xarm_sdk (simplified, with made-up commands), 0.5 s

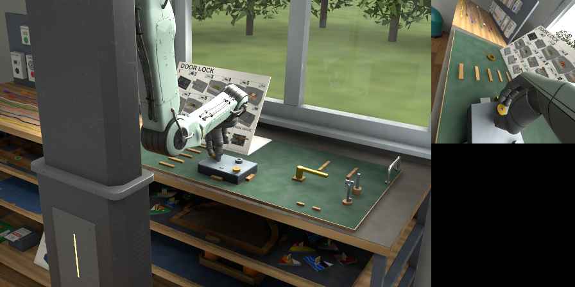R 540 115 64, 1 0 -100, 66 75 0, 30, tips 19 32 148, 30 80 150, 8 81 149, -13 48 80. Base. Camera -800 -758 735, 78 51 -37, 55 -83 1
arm.set_servo_cartesian([540.3, 114.7, 63.8, 179.7, 0.3, 138.9])
arm.set_gripper_position(223)
arm.move_thumb(19.2, 31.5, 148.2)
arm.move_index(30.5, 80.4, 149.6)
arm.move_middle(8.2, 81.3, 149.3)
arm.move_ring(-13.3, 48.1, 79.6)
base.move(0.0, 0.0, 0.0)

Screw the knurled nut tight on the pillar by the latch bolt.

arm.set_servo_cartesian([541.0, 114.9, 63.9, 180.0, -0.2, 185.7])
arm.set_gripper_position(227)
arm.move_thumb(19.0, 31.5, 148.3)
arm.move_middle(8.2, 82.1, 149.5)
arm.move_ring(-13.3, 48.1, 79.7)
